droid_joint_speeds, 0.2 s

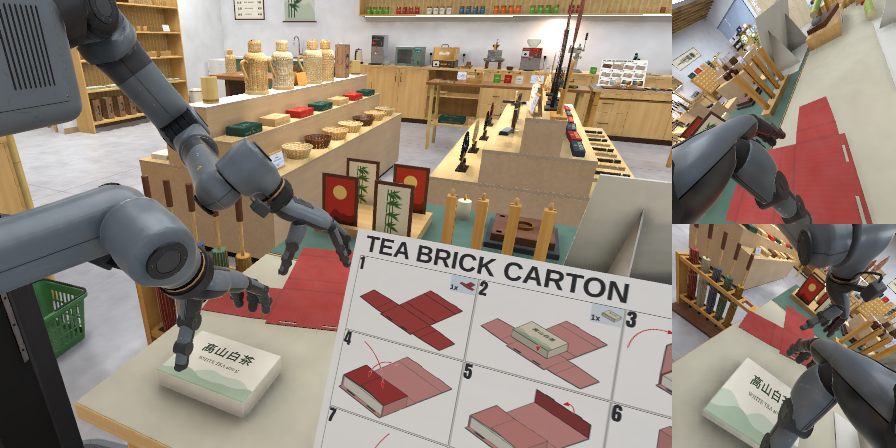R joints 16 39 -49 117 52 -61 -23, 414 -20 81, -1 0 -100, 18 98 0, 96, tips 17 -26 116, 30 118 115, 6 120 117, -19 120 113. L joints 9 40 -47 113 -6 -85 87, 495 201 87, 2 2 -100, -85 -53 -3, 96, tips 17 13 122, 29 -106 123, 6 -107 125, -18 -107 121. Torso joints 764. Base. Camera 690 -468 473, -21 89 -40, 97 23 1

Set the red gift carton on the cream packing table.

[-0.05, -0.05, -0.07, -0.18, -0.05, 0.14, -0.11, 0.00, 0.000, 0.000, 0.000, 0.000, 0.000, 0.000, 0.000, 0.000, 0.000, 0.000, 0.000, 0.000, -0.03, -0.10, -0.16, -0.36, -0.19, 0.27, 0.20, 0.00, 0.000, 0.000, 0.000, 0.000, 0.000, 0.000, 0.000, 0.000, 0.000, 0.000, 0.000, 0.000, 0.000, 0.000, 0.000, 0.00]
